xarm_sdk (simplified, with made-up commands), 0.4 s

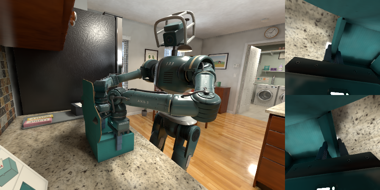R 494 -43 964, 0 0 -100, 2 -100 0, 33. L 490 175 957, 1 1 -100, 2 -100 -1, 8. Base. Camera 672 625 1266, -54 -82 -19, -84 54 3
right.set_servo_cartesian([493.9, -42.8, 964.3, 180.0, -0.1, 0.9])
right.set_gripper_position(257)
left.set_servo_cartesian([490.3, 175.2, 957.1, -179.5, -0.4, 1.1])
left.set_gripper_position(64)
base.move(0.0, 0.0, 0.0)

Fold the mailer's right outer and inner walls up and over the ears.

right.set_servo_cartesian([494.3, -43.8, 959.3, 180.2, -0.1, 1.1])
right.set_gripper_position(214)
left.set_servo_cartesian([489.2, 177.3, 946.2, -178.5, 0.1, 1.3])
left.set_gripper_position(0)
base.move(0.0, 0.1, 0.0)
